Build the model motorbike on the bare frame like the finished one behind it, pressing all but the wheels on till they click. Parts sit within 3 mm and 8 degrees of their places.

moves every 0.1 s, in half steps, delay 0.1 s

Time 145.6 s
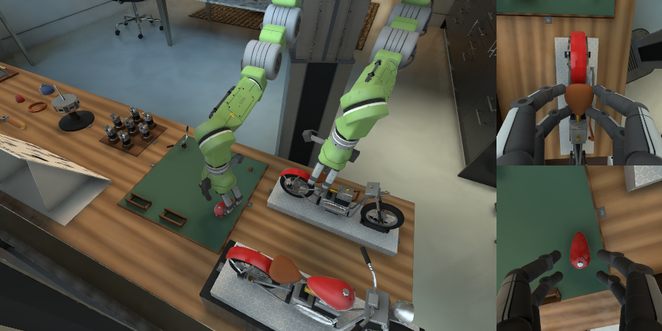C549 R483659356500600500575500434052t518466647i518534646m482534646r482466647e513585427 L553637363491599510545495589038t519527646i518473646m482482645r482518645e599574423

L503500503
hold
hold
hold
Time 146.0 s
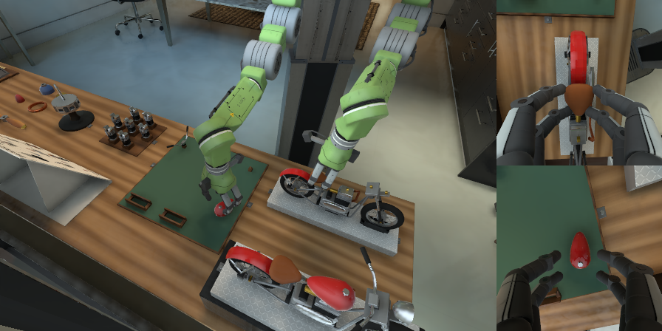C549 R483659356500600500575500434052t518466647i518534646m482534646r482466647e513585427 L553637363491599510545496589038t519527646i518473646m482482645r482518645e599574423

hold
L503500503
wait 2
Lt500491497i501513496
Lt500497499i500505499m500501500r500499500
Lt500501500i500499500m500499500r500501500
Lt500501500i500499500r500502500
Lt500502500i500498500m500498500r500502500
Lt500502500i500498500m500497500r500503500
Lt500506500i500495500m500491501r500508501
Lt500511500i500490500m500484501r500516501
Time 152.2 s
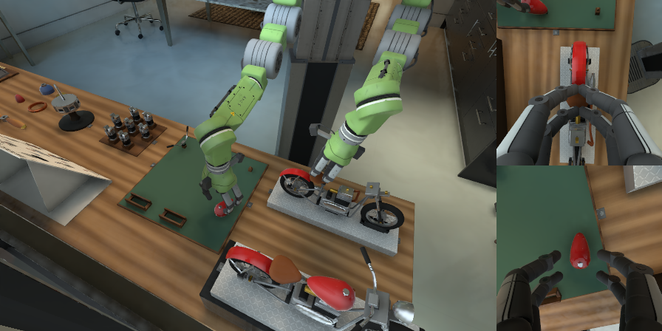C549 R483658357499600500575500434052t518466647i518534646m482534646r482466647e512584427 L553634364479597508543502590000t519505646i518492647m482495644r482506644e603577425

L498542511t500497499r500497501
Li500504498
Lm500501501
Lt500497498r500498501
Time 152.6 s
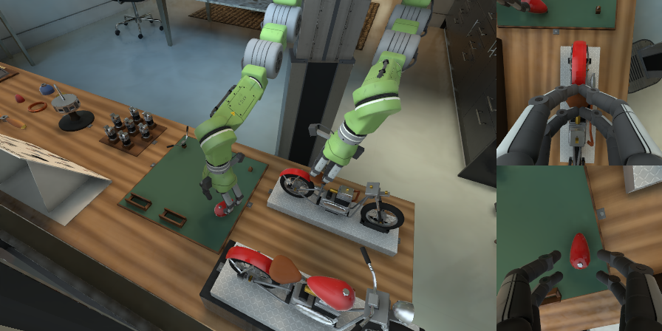C549 R483658357499600500575500434052t518466647i518534646m482534646r482466647e512584427 L552635364479598507542502591000t519505646i518492647m482494643r482507643e603577426

Lt500498498
hold
L501530508t500502500i500500499m500497503r500502503
L503510503t500517502i500485501m500481505r500517505
L510490503508500503500t500533502i500468502m500465505r500534505
L520470507508500505500t500535500i500465501m500460504r500540504
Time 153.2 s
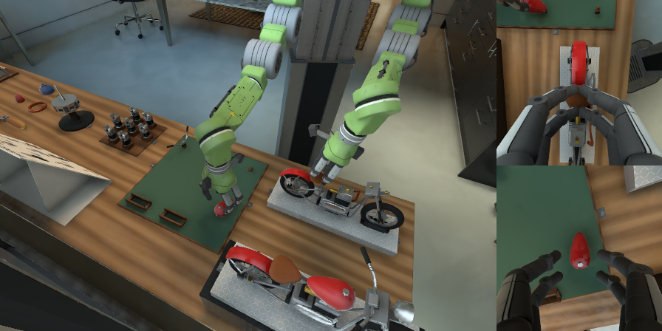C549 R483659356500600500575500434052t518466647i518534646m482534646r482466647e512585427 L553634364480597509543500590012t519515647i518486647m482490644r482512645e603576425

L543462516508500505500i500475499m500468500
L574470529510500505500m500486499r500512499
L595484540511500506500i500496499m500497499r500503499
L606494540510500505500t499500500
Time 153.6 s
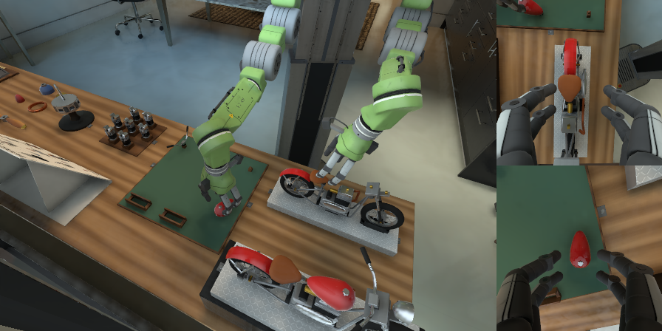C549 R482659356500600500575500434052t518466647i518534646m482534646r482466647e513585427 L563628367476596516542496590071t519544646i518457647m482453647r482545647e612576430

L609506537t500499500m500502500e552518535
L607520533r500499500e549526539
L606532530499502498500m500502500e546530540
Re499498498 L603540527494502496500e541538544
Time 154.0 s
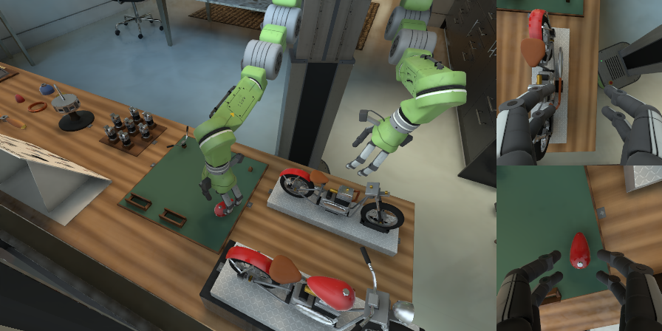C549 R483659356500600500575500434052t518466647i518534646m482534646r482466647e512585427 L586631375474595518542494590071t519544646i518456647m482455647r482545647e623581440

L593544524492500495500
L582540522490500495500i500501500m500501500r500499500
L567530519492500495500
L551520515
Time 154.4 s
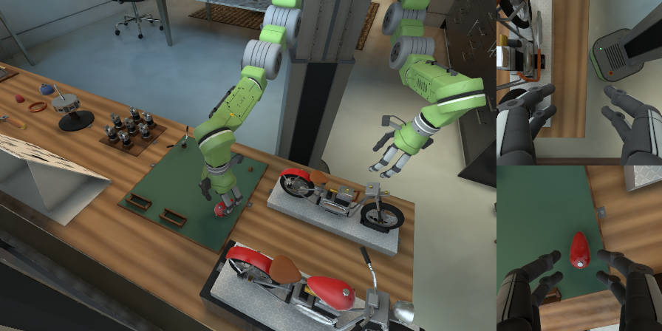C549 R483659356500600500575500434052t518466647i518534646m482534646r482466647e512584427 L605639380477597512543499590071t519544646i518456647m482456647r482544647e630589449

L531510509497500499500
L512504504
hold
hold
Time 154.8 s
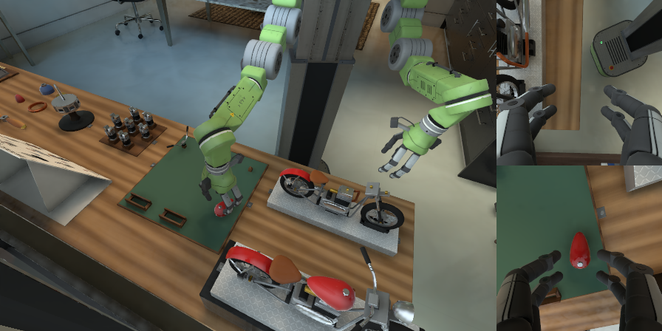C549 R483659356500600500575500434052t518466647i518534646m482534646r482466647e512584427 L611641381477597510543501590071t519544646i518457647m482457647r482544647e631590451

hold
hold
R503510503
R505522502
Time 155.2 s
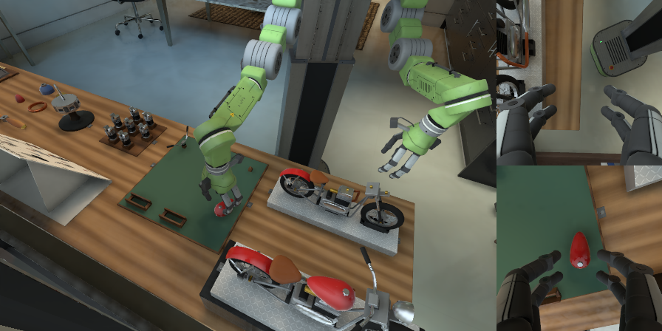C549 R483660356500600500575500434052t518466647i518534646m482534646r482466647e512585427 L611641381478597510543500590071t519544646i518457647m482457647r482544647e631590451

R503528501
R503530501
R503528501
R503522501
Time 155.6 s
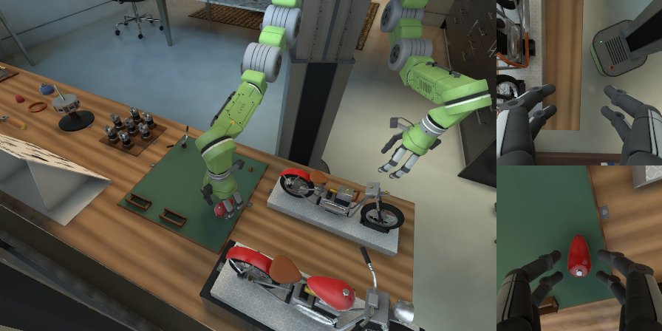C549 R483666356500600500575501434052t518466647i518534646m482534646r482466647e512587426 L611641381478597510543500590071t519544646i518457647m482457647r482544647e631590451

R501516504
R501510504
hold
R501500502
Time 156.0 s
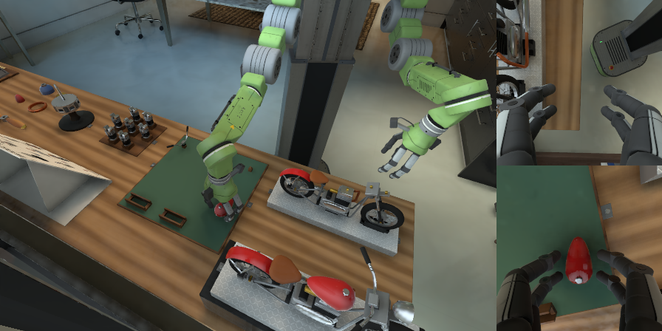C549 R483669356500600500575501434052t518466647i518534646m482534646r482466647e512587426 L611641381478597510543500590071t519544646i518457647m482457647r482544647e631590451

hold
hold
Rt500504499i500497500m500498500r500503500
Rt500509499i500492500m500492500r500509500
Rt500512500i500488500m500488500r500512500
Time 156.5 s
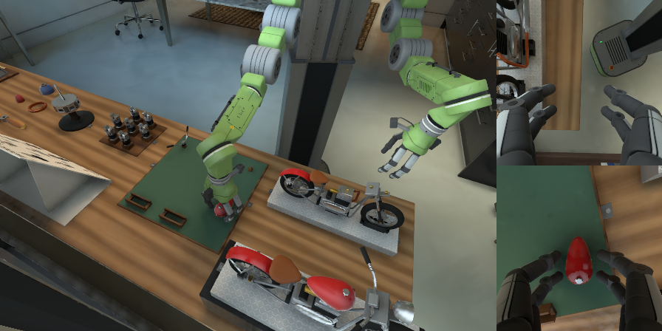C549 R483669356500600500575500434046t518470646i518532646m482532646r482468647e512587426 L611641381478597510543500590071t519544646i518457647m482457647r482544647e631590451

Rt500511500i500488500m500489500r500512500
Rt500504500i500495500m500496500r500505500
Ri500495500m500501500r500500499
R501498502499500498500t500509497i500488496m500486496r500514495
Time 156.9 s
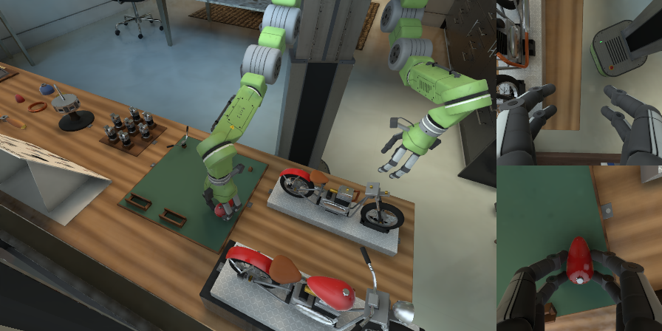C549 R483669356500600500575500434030t518477647i518523647m482526647r482476647e512587426 L611641381478597510543500590071t519544646i518457647m482457647r482544647e631590451

Rt500519493i500475490m500473490r500527489
Rt500522491i500471487m500468487r500532487
Rt500517493i500477490m500475490r500525490
Rm500475490
Ri500476490
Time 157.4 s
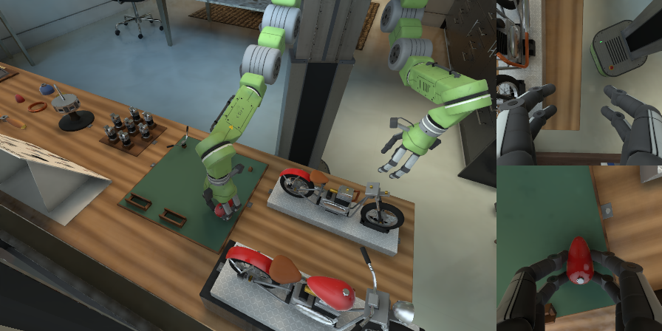C549 R483669356500600500575500434025t519480646i518521646m482524646r482478646e512587426 L611641381478597510543500590071t519544646i518457647m482457647r482544647e631590451

hold
R503494503
R507476502501496502500
R514456499499486503500
R545442493499464503500
R575436488501442504500t500518493i500475489m500473489r500526490
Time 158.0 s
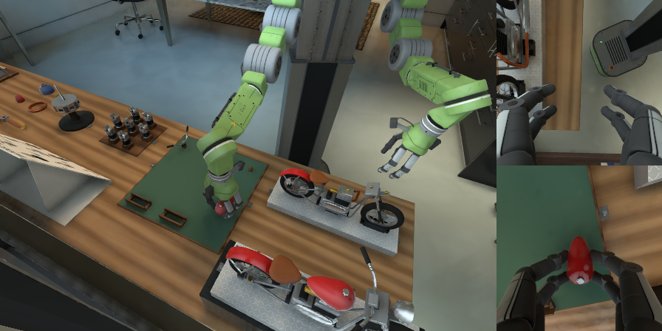C549 R485663356499600499580500440025t519480646i518521646m482524646r482478646e515586428 L611641381478597510543500590071t519544646i518457647m482457647r482544647e631590451

R594432483502432506500t500520492i500471487m500470487r500529488 L503500503
R605432483503430503500t500522490i500468484m500466484r500532485
R610434485503432503500t499523489i500467483m500465483r500534484
R612438489503434503500
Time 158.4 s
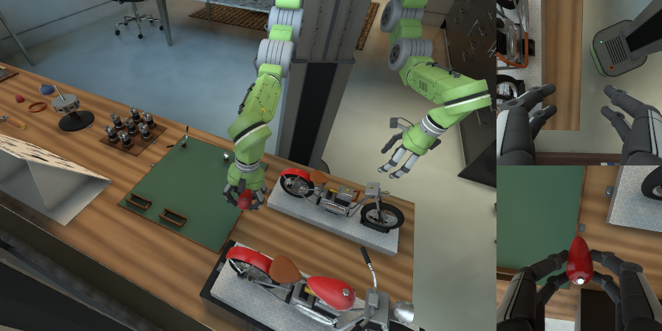C549 R506649352496600499599504487025t519480646i518521646m482523646r482478646e525582428 L611642381478597510543500590071t519544646i518457647m482457647r482544647e631590451

R611442493504436500500i500467484e545466493
R613446497504436500500
R616450500504436499500
R618456505504436499500
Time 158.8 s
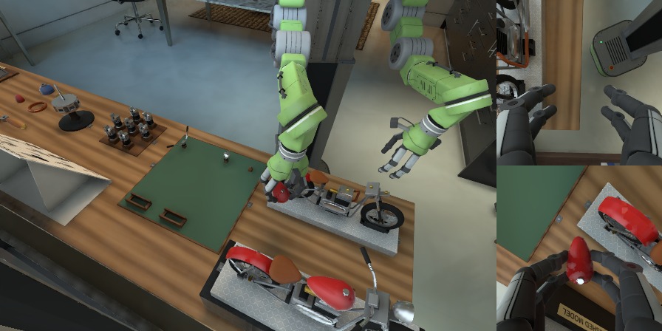C549 R531637350495600500593505535025t518480646i518521646m482523646r482478646e535576428 L611642381478597510543500590071t519544646i518457647m482457647r482544647e631589451

R619458507504434499500
R618464512503434497500
R615470515503438497500
R603478518503444497500
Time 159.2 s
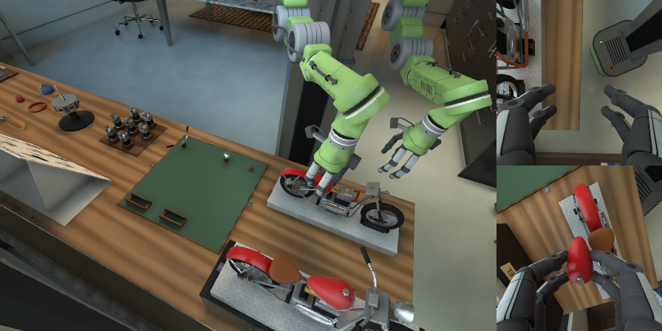C549 R557629352496600500565503576025t518480646i518521646m482523646r482478646e546570428 L611642381478597510543500590071t519544646i518457647m482457647r482544647e631589451

R574496514502460495500
R546514508500480496500
R520528503499492498500
R504534500
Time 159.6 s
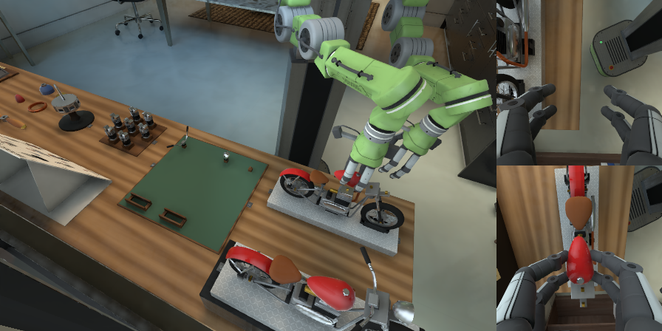C549 R572629354498600500544501590025t518480646i518521646m482523646r482478646e550571428 L611642381478597510543500590071t519544646i518457647m482457647r482544647e631589451

R499524503
hold
R499498503
hold
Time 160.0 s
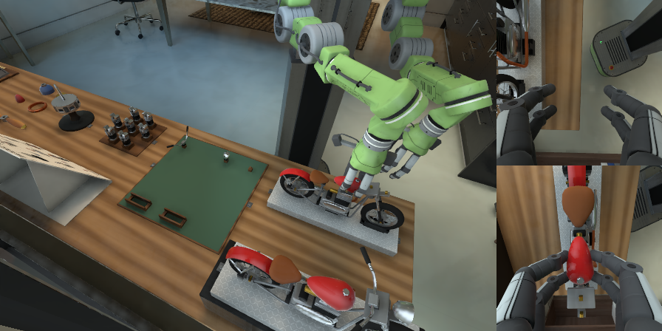C549 R572634354498600500544501590025t518480646i518521646m482523646r482478646e550573428 L611642381478597510543500590071t519544646i518457647m482457647r482544647e631589451

hold
hold
hold
R496498501
hold
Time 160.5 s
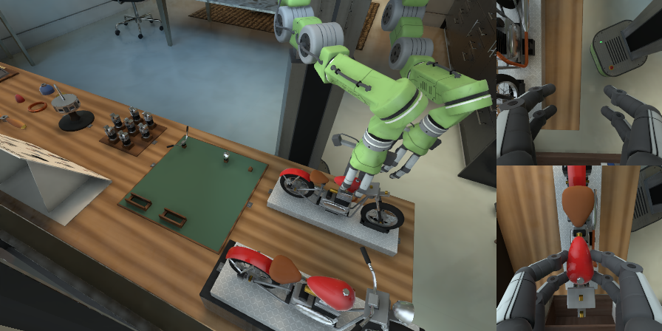C549 R572634354498600500544501590025t518480646i518521646m482523646r482478646e550573428 L611642381478597510543500590071t519544646i518457647m482457647r482544647e631589451

hold
hold
R501498504503502501500
R501500504504502505500
R501506502
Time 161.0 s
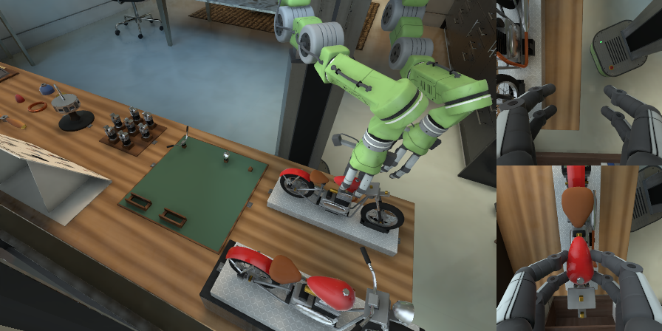C549 R572634354497600502545500589025t518480646i518521646m482523646r482478646e551572427 L611642381478597510543500590071t519544646i518457647m482457647r482544647e631589451

R499510503
R499508503
R499508503
R500510504
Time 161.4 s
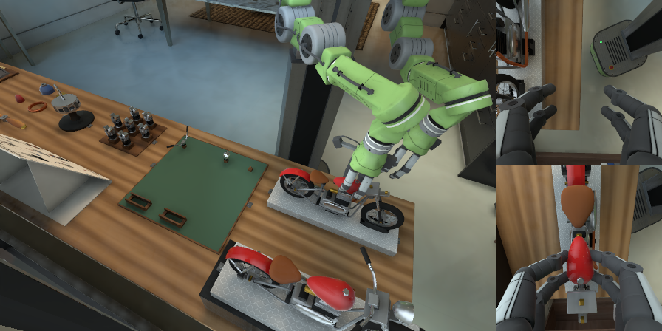C549 R572636354496600502545500589025t518480646i518521646m482523646r482478646e551573426 L611642381478597510543500590071t519544646i518457647m482457647r482544647e631589451

R499508503
hold
hold
Rt500518493i500474489m500473489r500526490
Rt500506498i500491497m500490497r500509497
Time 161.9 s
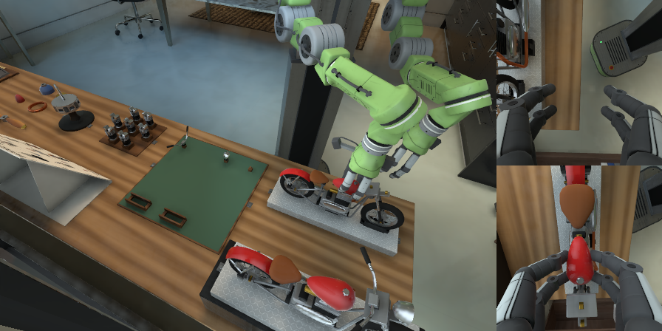C549 R572636354496600502545500589025t518480646i518521646m482523646r482478646e551573426 L611642381478597510543500590071t519544646i518457647m482457647r482544647e631589451

Rt500499500i500501500m500500501r500500501
Rt500499500i500501500m500501500r500499500
Rt500499500i500501500m500501500r500499500
Rt500498500i500502500m500502500r500498500
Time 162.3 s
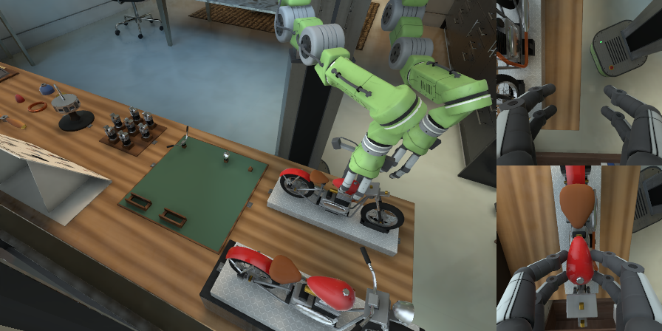C549 R572637354496600502545500589029t519478646i518523646m482525646r482476647e551573426 L611642381478597510543500590071t519544646i518457647m482457647r482544647e631589451

Rt500494500i500506500m500505500r500495500
Rt500491500i500508500m500507500r500493500
Rt500494500i500506500m500505500r500495500
Rm500502500r500497500
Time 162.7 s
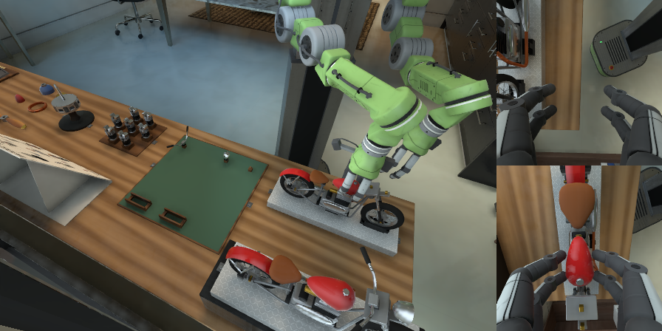C549 R572637354496600502545500589042t519471646i518529646m482530646r482471646e551574427 L611642381478597510543500590071t519544646i518457647m482457647r482544647e631589451

hold
hold
R501482502
R499466503
